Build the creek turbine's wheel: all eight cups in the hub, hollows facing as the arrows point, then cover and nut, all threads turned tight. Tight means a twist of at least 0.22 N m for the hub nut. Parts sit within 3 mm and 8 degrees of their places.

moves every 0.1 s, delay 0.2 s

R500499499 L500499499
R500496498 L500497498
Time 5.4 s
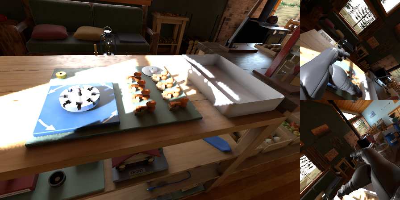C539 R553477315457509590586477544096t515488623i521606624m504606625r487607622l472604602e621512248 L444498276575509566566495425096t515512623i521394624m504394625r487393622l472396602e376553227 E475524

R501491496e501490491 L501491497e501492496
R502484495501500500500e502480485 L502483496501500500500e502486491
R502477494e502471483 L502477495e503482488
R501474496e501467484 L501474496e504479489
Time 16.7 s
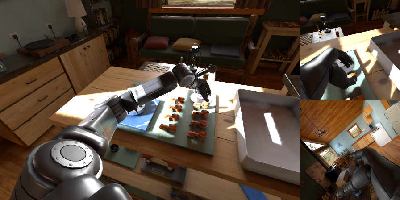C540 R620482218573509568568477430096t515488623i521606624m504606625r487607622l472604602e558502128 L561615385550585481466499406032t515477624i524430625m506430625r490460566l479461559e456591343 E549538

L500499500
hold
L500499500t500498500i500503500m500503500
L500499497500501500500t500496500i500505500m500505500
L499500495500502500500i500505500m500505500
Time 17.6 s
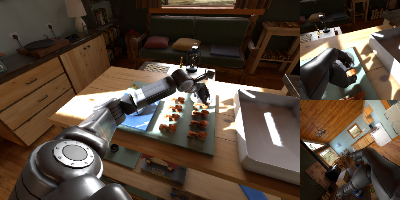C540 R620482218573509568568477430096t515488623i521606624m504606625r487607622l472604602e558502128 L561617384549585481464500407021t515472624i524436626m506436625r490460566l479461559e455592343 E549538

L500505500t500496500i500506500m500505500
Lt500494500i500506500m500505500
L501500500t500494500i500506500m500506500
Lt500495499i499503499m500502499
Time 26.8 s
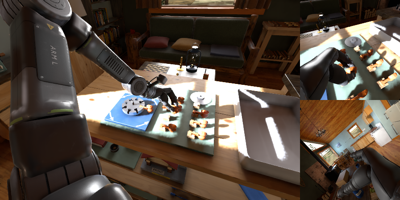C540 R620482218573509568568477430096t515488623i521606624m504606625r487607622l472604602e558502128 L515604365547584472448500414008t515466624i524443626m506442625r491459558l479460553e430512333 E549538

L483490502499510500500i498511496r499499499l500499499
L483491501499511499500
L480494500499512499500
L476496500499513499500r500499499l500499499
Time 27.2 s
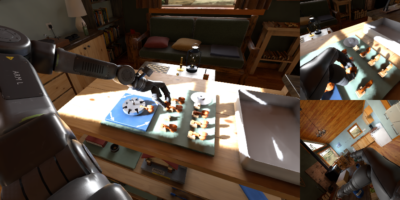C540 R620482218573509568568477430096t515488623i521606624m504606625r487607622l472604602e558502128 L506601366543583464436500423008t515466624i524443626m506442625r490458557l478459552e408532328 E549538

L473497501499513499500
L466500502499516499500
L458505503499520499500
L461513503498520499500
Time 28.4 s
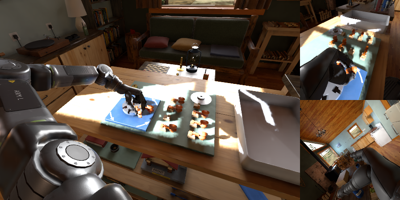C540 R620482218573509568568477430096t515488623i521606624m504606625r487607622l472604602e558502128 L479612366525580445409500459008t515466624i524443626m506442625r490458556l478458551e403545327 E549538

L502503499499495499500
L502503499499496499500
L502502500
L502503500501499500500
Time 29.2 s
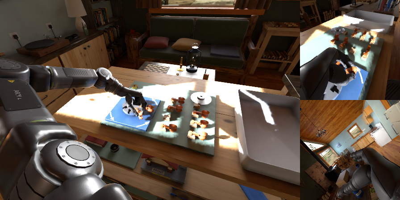C540 R620482218573509568568477430096t515488623i521606624m504606625r487607622l472604602e558502128 L480615366528580447411501454008t515466624i524443626m506442625r490458556l478458551e403544327 E549538

L501504500502500501500
L501502499502500501500
hold
Lt501482494m500508497r500499500
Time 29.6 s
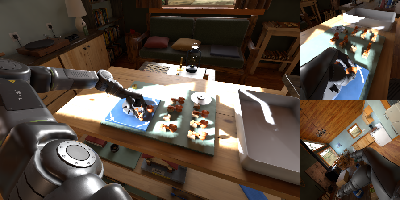C540 R620482218573509568568477430096t515488623i521606624m504606625r487607622l472604602e558502128 L480617366527582450411501454008t515466624i524443626m506442625r490458556l478458551e403544327 E549538

hold
Lt501486496i498509497m500506498
Lt500495499i500503499m500502499r500501500
L502500500t501500500i500499500m500499500r500501500
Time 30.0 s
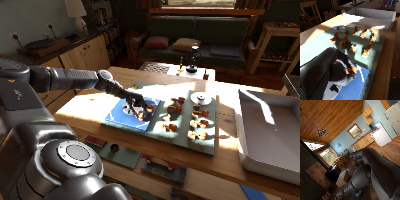C540 R620482218573509568568477430096t515488623i521606624m504606625r487607622l472604602e559502128 L480617366527582450411501454008t515466624i524443626m506442625r490457556l478458551e403544327 E549538

Lt500501500i500498500m500498500
Lt500501500i500498500m499498500
L501500500t500502500i500498500m499498500
L501497500t500505500i500493500m500495500r500500501l500501501
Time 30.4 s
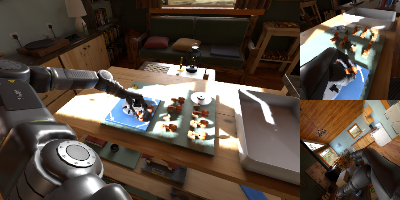C540 R620482218573509568568477430096t515488623i521606624m504606625r487607622l472604602e559502128 L480617366527582450411501454013t515468625i524441626m506440625r490458556l478458551e403544327 E549538

L502485500t500510500i500489500m500490500r500501502
L506473498501502501500t500508500m501491500r500502506l501502505
L516472493505513502500r500501505l500501503
L527478489510524504500l501502506
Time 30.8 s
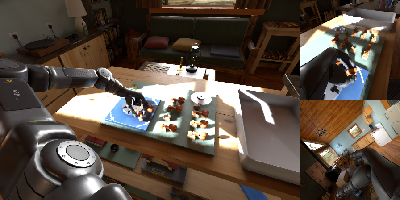C540 R620482218573509568568477430096t515488623i521606624m504606625r487607622l472604602e559502128 L481610365524583450410501457031t515477625i524431626m506431625r490459560l478460554e402543326 E549538

L533485488514530504500r500500502
L534490487516532503500r500500502l501501504
L533493486516532501500r500500502
L532494485516532499500r500500502
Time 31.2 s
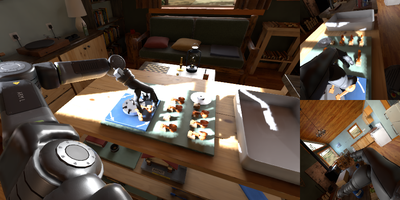C540 R620482218573509568568477430096t515488623i521606624m504606625r487607622l472604602e558502128 L493605360500593464400501501033t515477625i524430626m506430625r490459563l479461558e408551332 E549538

L531496484515532497500r500500502l500500501
L532497484515533495500
L532498485514533493500r500500502
L531499485513532492500e529516513
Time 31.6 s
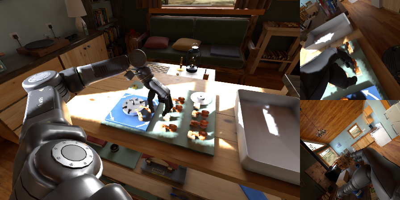C540 R619482218573509568568477430096t515488623i521606624m504606625r487607622l472604602e558502128 L504604355494599485409501542033t515477625i524430626m506430625r490459565l479461560e420563340 E549538

L530499485512532490500
L529499485511532488500
L529501486509532487500
L529502487507533487500
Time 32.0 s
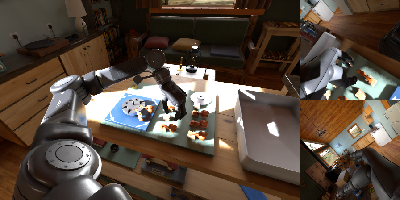C540 R620482218573509568568477430096t515488623i521606624m504606625r487607622l472604602e558502128 L519604349508600505444500583033t515477625i524430626m506430625r490459566l479461560e432570345 E549538

L528503488506532486500
L528503488505532485500
L527505489502532484500
L527507490500532484500e531513501
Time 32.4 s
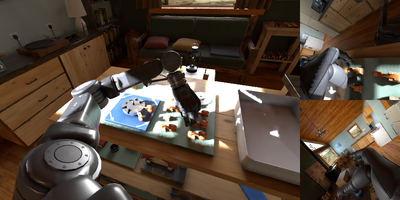C540 R620482218573509568568477430096t515488623i521606624m504606625r487607622l472604602e558502128 L532605343532595504489500599033t515477625i524430626m506430625r490459566l479461560e445577348 E549538

L525511491499530485500e532512500
L523514492498528487500e532512498
L516517494498519491500
L509517497499509496500
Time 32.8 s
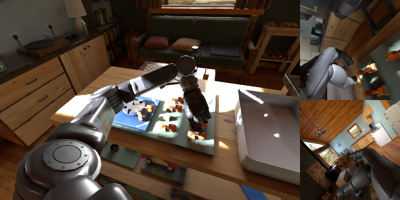C540 R620482218573509568568477430096t515488623i521606624m504606625r487607622l472604602e558502128 L541609339547587486528501596033t515477625i524430626m506430625r490459566l479461560e459582347 E549538

L503511499500503498500
L501504500
hold
hold
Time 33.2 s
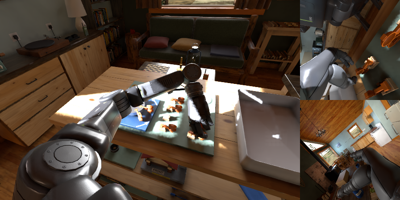C540 R620482218573509568568477430096t515488623i521606624m504606625r487607622l472604602e558502128 L544614338550584481536500593033t515477625i524430626m506430625r490459566l479461560e462585346 E549538

L500499500
hold
L499499500
hold
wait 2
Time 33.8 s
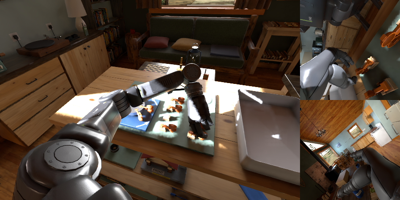C540 R620482218573509568568477430096t515488623i521606624m504606625r487607622l472604602e558502128 L544614338550585481535500593033t515477625i524430626m506430625r490459566l479461560e461585347 E549538

L500508500t500494500i500507500m500505500
L500515500
L499517500t500494500i500508500m500505500
L499513500t500494500i500508499m500505500
L500507500t500495500i500508499m500505500
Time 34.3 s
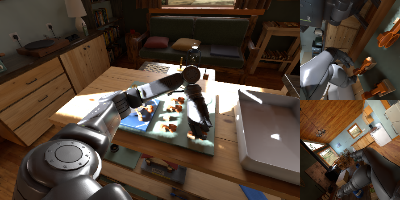C540 R620482218573509568568477430096t515488623i521606624m504606625r487607622l472604602e558502128 L544618338550585481535500594023t515473625i524435626m506434625r490459566l479461560e461587346 E549538

Lt500495500i500507500m500505500
Lt500494500i500505500m500506500
Lt500499500i499500500m500505500
Lm500506500
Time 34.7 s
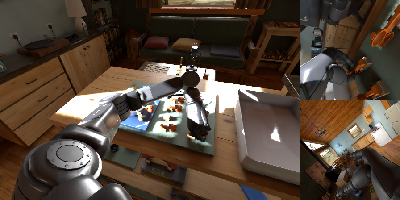C540 R620482218573509568568477430096t515488623i521606624m504606625r487607622l472604602e558502128 L543621338550585481536500593012t515468625i524443626m506439626r490459566l479461560e461587345 E549538

Lt501493498i499505499m500502499r500500499
Lt502484495i499509497m500503497r500500497l500499498
Lt502478493i498512496m499506496l501500497
Lt502478492i498512496m499508496r500500497
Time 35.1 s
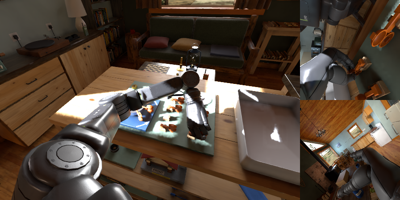C540 R620482218573509568568477430096t515488623i521606624m504606625r487607622l472604602e558502128 L543621338550585481535500593009t515467625i524444626m507442626r490459565l479461559e461587345 E549538

L500498500r500500497l501500497
L500488501
L498476502500499500500t503480493m499509495r499500497l500500498
L491465509500494500500i496512495r499500497l500500498
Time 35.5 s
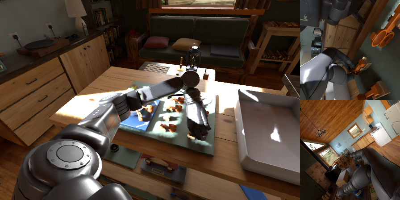C540 R620482218573509568568477430096t515488623i521606624m504606625r487607622l472604602e558502128 L543619338550585481535500594008t514465624i525444626m506442625r491460562l479461556e461587346 E549538

L482461517500489499500
L472467527499486498500m500509496r500499497l500499498e465481504
L465476534499485498500e460481501
L461484539499484499500e458483497
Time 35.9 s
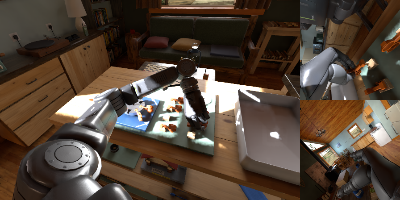C540 R620482218573509568568477430096t515488623i521606624m504606625r487607622l472604602e558502128 L538606344553584487525499597008t514466625i524444626m505442625r490460559l479461554e452580348 E549538

L459491541500484499500r500499498l500499498
L459496541500484498500
L460498540500484498500
L460501540500485499500r500498499l500499500
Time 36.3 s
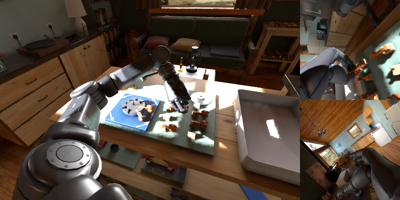C540 R620482218573509568568477430096t515488623i521606624m504606625r487607622l472604602e558502128 L521600361556583499502500600008t514466625i524444626m506442625r490459557l478459552e435574345 E549538

L460503541501485499500
L461506540501484498500
L463509538501485499500
L468514533501486499500e486491494
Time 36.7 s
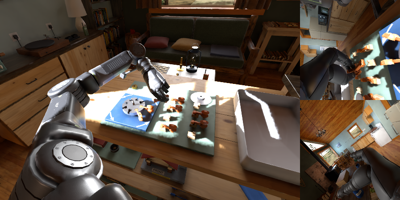C540 R620482218573509568568477430096t515488623i521606624m504606625r487607622l472604602e558502128 L502601381557581514475500597008t514466625i524444626m506442625r490457556l478458551e423568342 E549538

L475518526501488499500e490493496
L485520516500493500500e495499496
L493520508500497500500
L500513502
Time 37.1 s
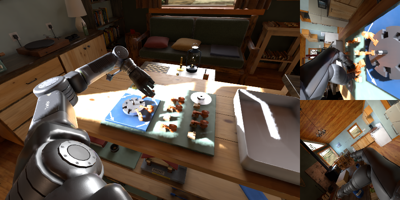C540 R620482218573509568568477430096t515488623i521606624m504606625r487607622l472604602e558502128 L491607392556580524460500592008t514466625i524444626m506442625r490457556l478458551e420566340 E549538

hold
L501499499
hold
L501499500499499501500
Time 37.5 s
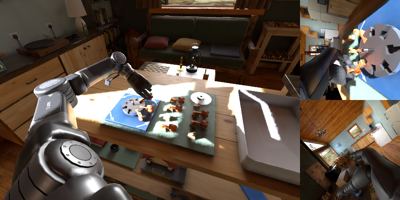C540 R620482218573509568568477430096t515488623i521606624m504606625r487607622l472604602e558502128 L490612393555580525459500591008t514466625i524444626m506442625r490457556l478458551e420567340 E549538

L501501500494497500500
L501502499490496499500
L501503499492497499500
L502503500
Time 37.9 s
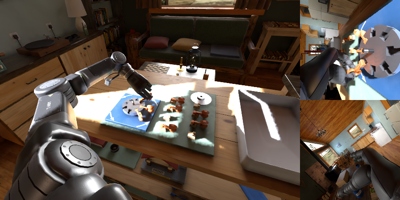C540 R620482218573509568568477430096t515488623i521606624m504606625r487607622l472604602e558502128 L489612393555581520456508589008t514466625i524444626m506442625r490457556l478458551e421569340 E549538

L502503500
L502504499500500502500
L501506499499500503500
L501506500499500503500
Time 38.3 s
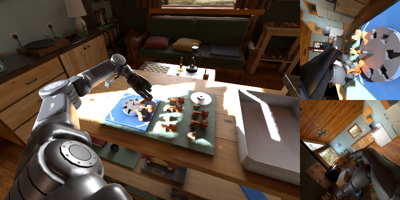C540 R620482218573509568568477430096t515488623i521606624m504606625r487607622l472604602e558502128 L490614393555582518455510589008t514466625i524444626m506442625r490457556l478458551e422570340 E549538

L502506500499500502500
L502504500499500502500
L501502500t505480493
hold
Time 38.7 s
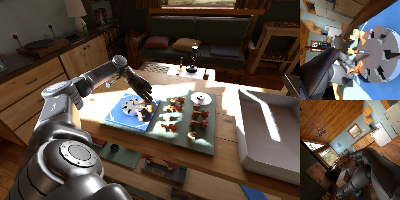C540 R620482218573509568568477430096t515488623i521606624m504606625r487607622l472604602e558502128 L490617393551584517455510589008t514466625i524444626m506442625r490457556l478458551e424571341 E549538

hold
hold
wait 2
L502499499
hold
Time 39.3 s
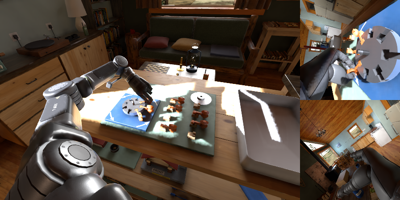C540 R620482218573509568568477430096t515488623i521606624m504606625r487607622l472604602e558502128 L490617393551584517454510589008t514466625i524444626m506442625r490457556l478458551e424571341 E549538

hold
hold
L501500500t502490497i499506498m500505498
Lt500501500i500501500m500501500
Li500499500m500499500
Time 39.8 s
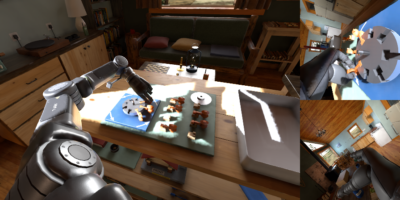C540 R620482218573509568568477430096t515488623i521606624m504606625r487607622l472604602e558502128 L490617393551584517455510589008t514466625i524444626m506442625r490457556l478458551e424571341 E549538

Lt500501500i500498500m500498500
Lt500501500i500498500m500497500
L502498500t500502500i500497500m500497500
L503485499t501508499i499490499m500492499r500502504l501502502
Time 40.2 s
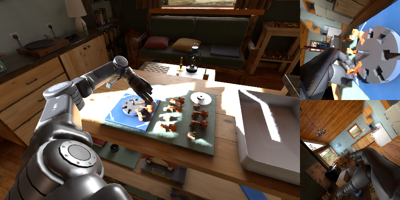C540 R620482218573509568568477430096t515488623i521606624m504606625r487607622l472604602e558502128 L490617393551584517454510589013t514468625i524442626m506439626r490457556l478458551e424571341 E549538

L507471496500502500500t501509500i499487500m500490500l500501503
L521469487501508501500i500490499m500493500r500502507l501502505
L537476477502514501500t501503500r500500504
L547484471502518501500r500500504
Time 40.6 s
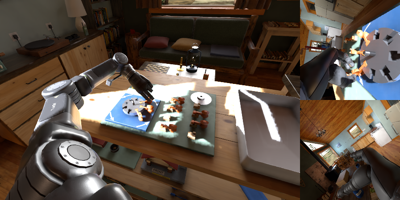C540 R620482218573509568568477430096t515488623i521606624m504606625r487607622l472604602e559502128 L492610392551584516457510590029t514475624i523431626m506431625r490459559l478459553e425570342 E549538

L549491470502519501500l500500502e531509511
L549496470502519500500r500500502e535509511
L549497469502520500500r500500502l500500502e539510509
L550499468502520500500i500501500e544510508
